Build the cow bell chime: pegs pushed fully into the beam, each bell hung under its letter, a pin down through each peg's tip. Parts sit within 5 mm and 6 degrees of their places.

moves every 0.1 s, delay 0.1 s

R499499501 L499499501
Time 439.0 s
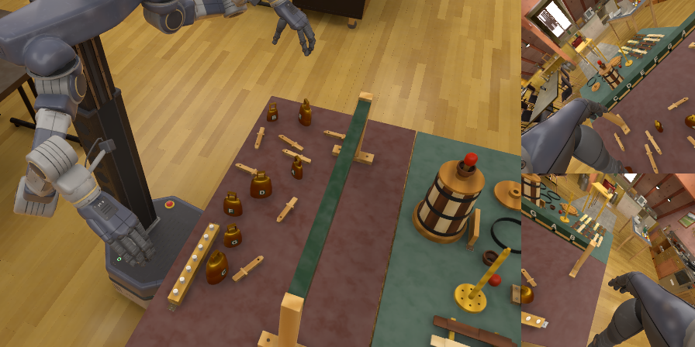C548 R432700380500600500586500449096t515488623i521606624m504606625r487607622l472604602e368708417 L527695560500600500414500551096t515512623i521394624m504394625r487393622l472396602e476693627

Lm500502500
Li498500500m500519499r500511501l500502501
Li496500500m500544485r500542494l502524507
Li495500500m501555462r502563467l506554496
Lm502541456r503551448l507561468
Li498500500m502518469l505539455
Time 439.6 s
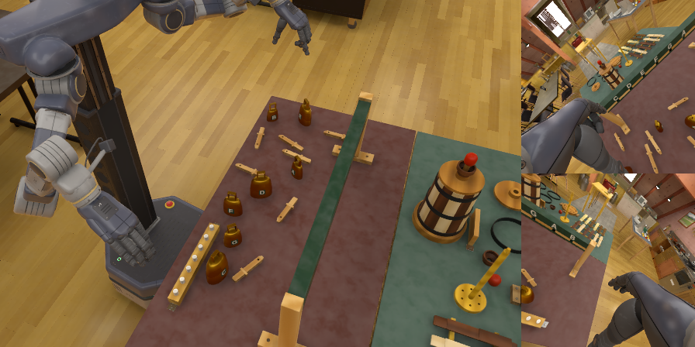C548 R432700380500600500586500449096t515488623i521606624m504606625r487607622l472604602e368708417 L527695560500600500414500551076t515512623i517395624m505447599r488450603l476437606e476693627

Lm501504487l501511465
Lm500501494l500499484
Lm500500495r500499495l500499494
Rm500498500 Lm500500497l501500497
Ri498500500m500481499r500489501l500498501
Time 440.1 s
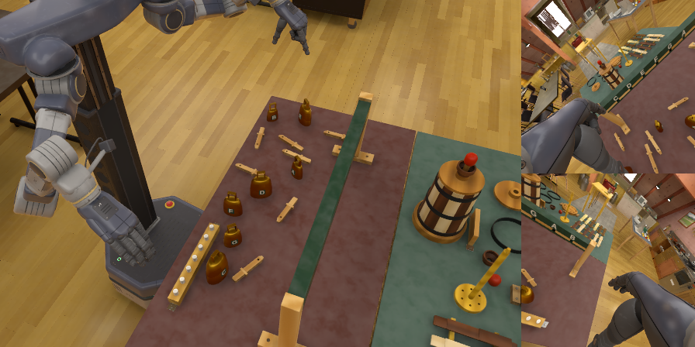C548 R432700380500600500586500449096t515488623i521606624m504606625r487607622l472604602e368708417 L527695560500600500414500551072t515512623i515394624m506456575r490460567l479461560e476693627

Ri496500500m500456485r500458494l502476507
Ri495500500m502445462r502437467l506446496
Rm502459456r503449447l507439468
Ri498500500m502482469r502477457l505461455
Rl501489465
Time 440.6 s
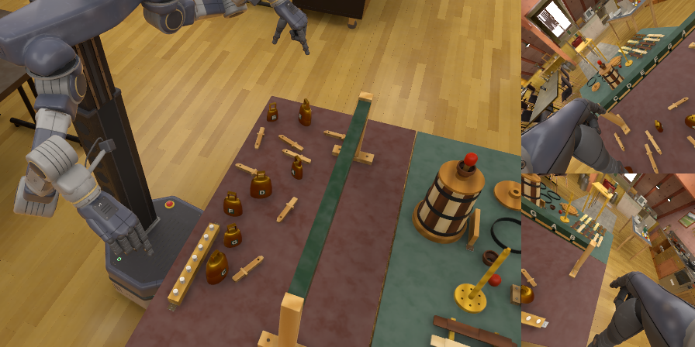C548 R432700380500600500586500449071t515488623i516604624m506544581r490540574l479538577e368708417 L527695560500600500414500551072t515512623i515394624m506456575r490460566l479461560e476693627

Rm500499494r500500496l500500486
Rt500501500i500499500m500500495r500501495l500501494 Lt500499500i500501500
R501500499t500509501i500491501l501501496 L499505501500502500500t500491502i500509502
R504501498t500513501i500489501 L499513502501506499500t500488501i500512501
R504501498t500515501i500485501r500500499 L500525503502512498500t500485501i500515501
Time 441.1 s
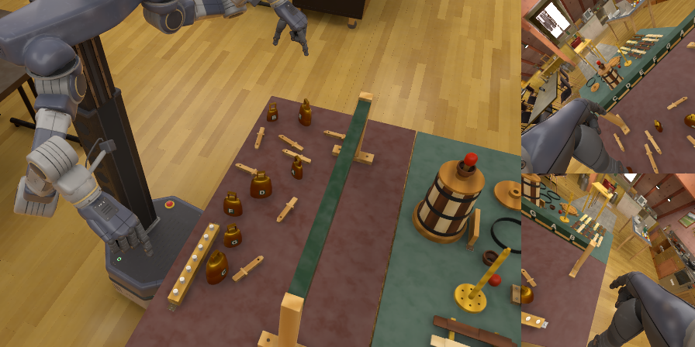C548 R433700380500600500586500449059t515496624i516597625m506544574r490541566l479539560e368708417 L527697560500600501416500555060t515505625i516403625m506456575r490460566l479461560e475695628

Rt500513500i500486500 L501538505502519498500t500489500i500512500
Rt500513500i500487500 L501546507503524497500t500489500i500512500e479533501
Rt500514500i500488500 L501550508503527497500t500488500i500512500e477532500
Rt500513500i500488500 L501551507503528496500t500488500i500512500e478530497
Rt500510500i500490500 L501551507502528495500t500490500i500511500e480527495
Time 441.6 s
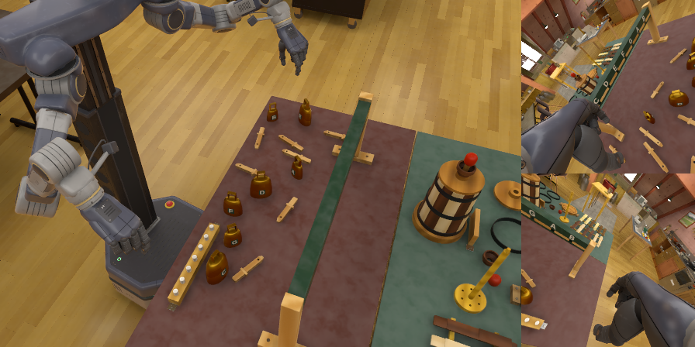C548 R434701380500600500586500449031t515515624i516578625m506543574r490540566l479539560e369708416 L528719563506600504443500582034t515488625i516421625m506456575r490460566l479461560e467709628

Rt500507500i500495500 L501551508502528495500t500491500i500505500e483524494
Rt500502500i500497500 L501552508502528495500t500501500i500501500e487520492
Rt500499500i499500500 L501552508501528495500t501490498i501513497m500500498r500500498l500499499e490516492
Rt501510498i501488498m500500499r500500499l500500499 L501551508500528495500t500497500i499502500m500500499r500500499e494512492
Rt500501500i500499500m500500501r500499500l500499500 L502551508500528494500t501485497i501513497m500500499r500500499e499509492
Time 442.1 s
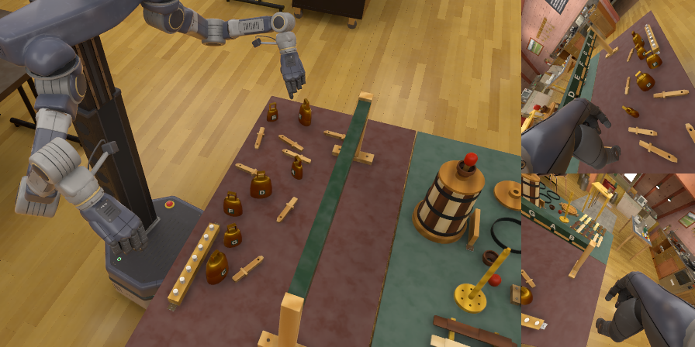C548 R434701380500600500586500449018t515523624i516569625m506543574r490540566l479539559e369708417 L530751567517599500497501600015t516475624i516435624m506456573r490460565l479461559e457722624

Rt501513497i501488497m500500499r500500498l500500499 L502552507500528494500t502472491i503524491m500500497r500500497l500500497e504506491
Rt499497501i499505501m500500501r500500501l500500501 L502552507499528494500t499503501i499496501m500500501r500500501l500501501
L502551506499529495500t499512503
Rr500500501 L501550506499528495500l500500502
L502548506498526495500
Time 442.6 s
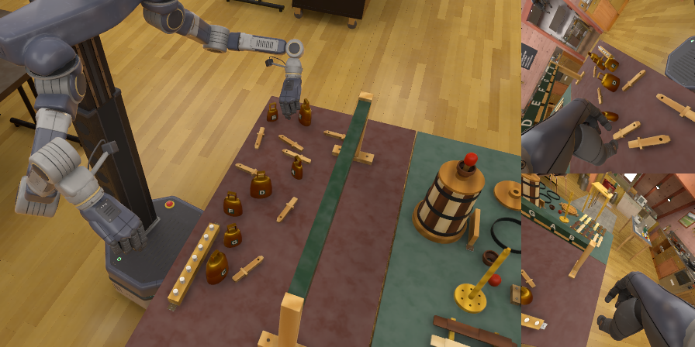C548 R434701380500600500586500449015t515526624i515568625m506543574r490540567l478539560e369708417 L531777570523597489544500590013t515473624i515434625m506456574r490460566l479461560e461725619

L501539505498521496500i500498500
Rt500499500 L500527503499515498500
L500514502499508499500
L500505501500503499500
L499500501
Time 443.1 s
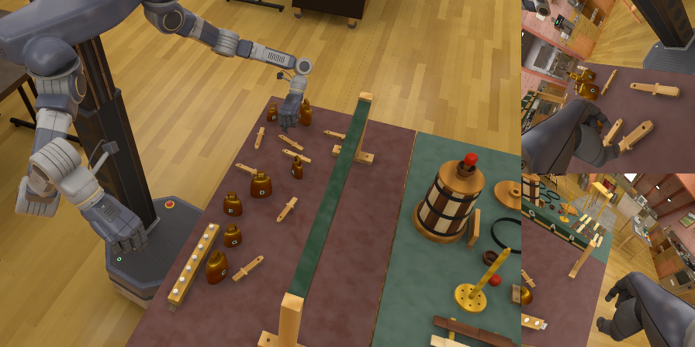C548 R434701380500600500586500449017t515524625i515570626m506543574r490540566l478539560e368708417 L532792571522595479567501574018t515476625i515431625m506456574r490460566l479461560e469724611

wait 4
R499499501
hold
hold
L499500500
L500506500
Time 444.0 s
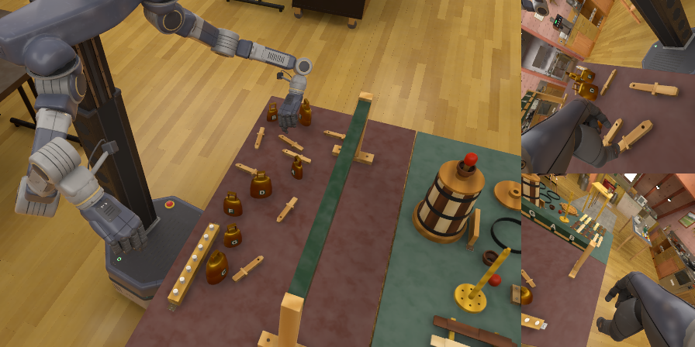C548 R434700380500600500586500449017t515524625i515570626m506543574r490540566l478539560e369708417 L532792571523595479567500574018t515476625i515430625m506456574r490460566l479461560e469724611

L500513500
L500522500e508500491
L500528499e510500487
L500527500
L499522500t500495500i500504500
